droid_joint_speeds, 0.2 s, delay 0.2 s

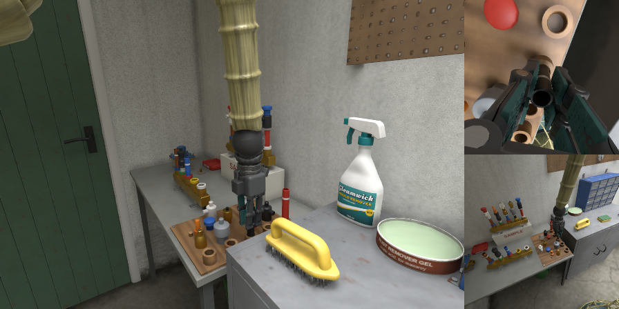R joints 132 19 -10 116 -21 -14 42, 606 -417 79, 0 0 -100, -68 -73 0, 18. Torso joints 728. Camera 16 -543 449, 92 27 -28, 27 -96 -4

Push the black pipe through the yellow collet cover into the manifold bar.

[0.27, -0.03, -0.04, 0.08, 0.03, -0.17, -0.03, 1.00, 0.001]
